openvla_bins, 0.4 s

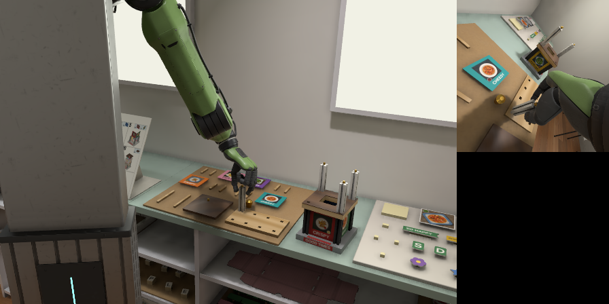R 45 122 1351, -12 98 17, 88 18 -44, 15, tips 15 26 124, 15 68 125, 6 44 74, -10 40 66. Base. Camera 685, 1 -94 -35

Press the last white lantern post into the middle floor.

128 128 128 128 128 128 20 128 132 128 128 125 128 128 128 128 128 128 128 128 128 128
